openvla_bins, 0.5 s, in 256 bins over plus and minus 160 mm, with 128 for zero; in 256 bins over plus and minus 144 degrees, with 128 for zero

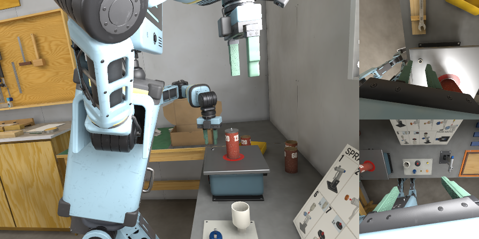R 141 -108 491, 12 97 22, 5 21 -98, 110. L 153 108 1078, 12 97 22, 90 -1 -44, 34. Base. Camera 531, -12 -97 -21

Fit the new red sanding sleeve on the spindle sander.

128 128 128 128 128 128 255 133 145 132 128 128 128 61 128 128 128
